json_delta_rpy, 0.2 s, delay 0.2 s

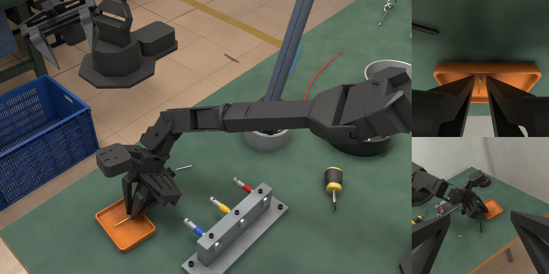R 285 -260 230, 31 86 -41, 86 -44 -26, 66. L 357 -43 20, 52 -9 -85, 18 98 1, 13. Camera 603 384 664, -52 -50 -69, -69 72 0

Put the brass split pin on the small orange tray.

{"left": {"position": {"x": -4.5, "y": 1.3, "z": 16.8}, "rotation": {"roll": 0.2, "pitch": 0.2, "yaw": 0.0}, "grip": 0.51}}
